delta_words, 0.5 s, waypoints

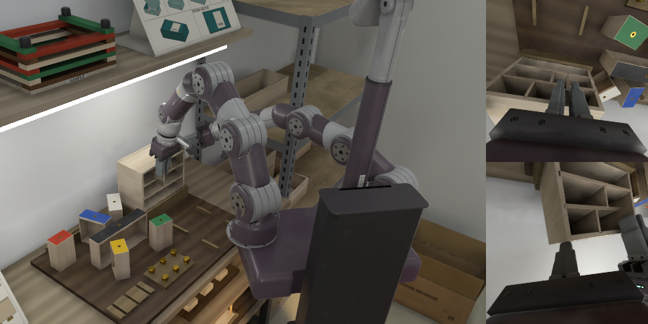R -150 807 1454, -90 44 4, -5 0 -100, 0. L -196 842 1321, -15 98 9, -55 0 -83, 14. Base. Camera 1042, 4 51 86, 100 -8 0

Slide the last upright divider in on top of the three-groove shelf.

R right 1 down 8 near 1 tipright 1 open 1 L right 34 down 1 near 22 B500500500
